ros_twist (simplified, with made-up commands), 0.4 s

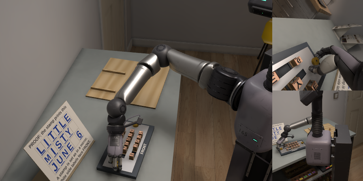R 423 -302 34, 0 0 -100, 69 72 -1, 32, tips 13 17 104, 20 62 105, 5 62 105, -8 34 55. Base. Camera 857 315 935, -51 -61 -61, -77 64 0

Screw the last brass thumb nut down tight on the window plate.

twist: {linear: {x: 0.007, y: -0.005, z: 0.001}, angular: {x: -0.01, y: -0.01, z: 2.11}}
gripper: {position: 0.032}
thumb: {thumb_x: 0.000, thumb_y: 0.000, thumb_z: 0.000}
index: {index_x: 0.000, index_y: 0.000, index_z: 0.000}
middle: {middle_x: 0.000, middle_y: 0.000, middle_z: 0.000}
ring: {ring_x: 0.000, ring_y: 0.000, ring_z: 0.000}
cmd_vel: {linear: {x: 0.000, y: 0.000}, angular: {z: 0.000}}
